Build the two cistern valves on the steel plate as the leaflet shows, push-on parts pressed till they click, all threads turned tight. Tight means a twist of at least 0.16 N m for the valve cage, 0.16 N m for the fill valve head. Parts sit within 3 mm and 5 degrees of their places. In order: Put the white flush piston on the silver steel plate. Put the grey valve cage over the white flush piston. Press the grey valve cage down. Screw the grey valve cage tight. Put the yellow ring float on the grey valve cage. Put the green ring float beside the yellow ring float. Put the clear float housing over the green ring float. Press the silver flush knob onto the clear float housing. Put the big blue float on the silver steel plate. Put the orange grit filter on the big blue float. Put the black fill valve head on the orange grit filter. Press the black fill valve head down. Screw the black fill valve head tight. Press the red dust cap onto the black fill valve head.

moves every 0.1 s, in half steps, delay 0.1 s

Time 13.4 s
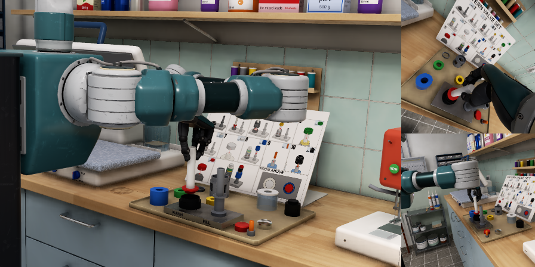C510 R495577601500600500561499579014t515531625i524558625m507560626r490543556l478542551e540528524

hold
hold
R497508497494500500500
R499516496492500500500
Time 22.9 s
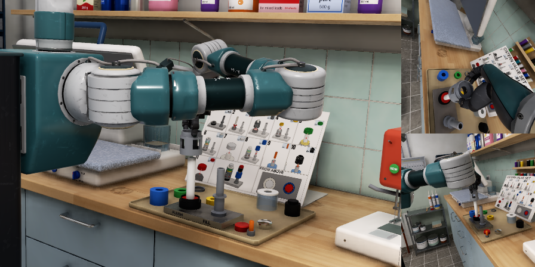C510 R494562600500600500476500597046t515515624i523576626m506576625r490542556l478541551e545525507

R501560499
R499552499
R497540500
R497528500
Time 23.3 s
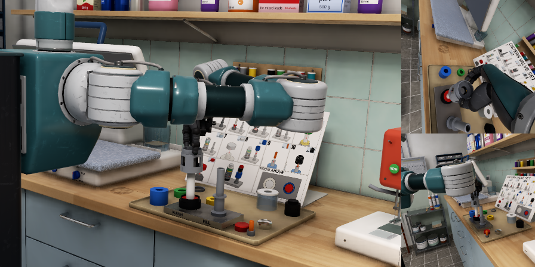C510 R495573600499600500476499597046t515515624i523576626m506576625r490542556l478541551e545529506

R497526500
R497530500
R497540500
R497548500
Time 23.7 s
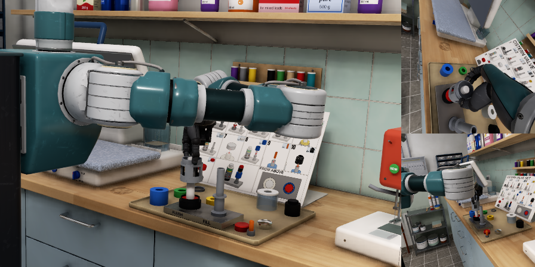C510 R495579600499600500476499597046t515515624i523576626m506576625r490542556l478541551e545533506

R496548498
R496542498
R497534500
R497522500
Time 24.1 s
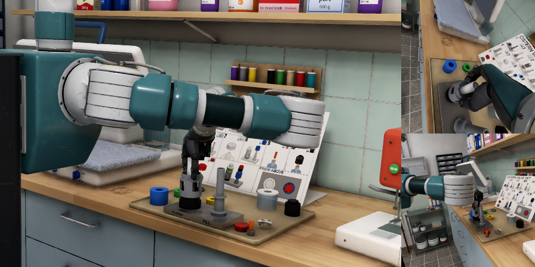C510 R495589600499600500476499597046t515515624i523576626m506576625r490542556l478541551e545538506

R497510500
hold
hold
R497506500500524500500
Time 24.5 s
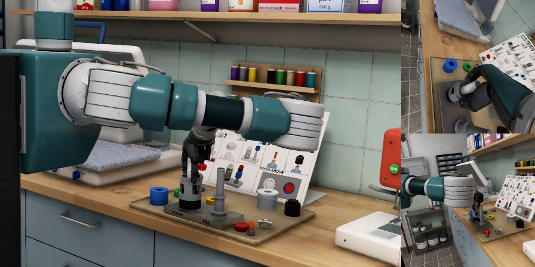C510 R495591600499600501476499597046t515515624i523576626m506576625r490542556l478541551e545539506

R497506500497552500500
R497506500497578500500e491530528
R497506500499598499500
R497506500500610500500t503517498r500501500
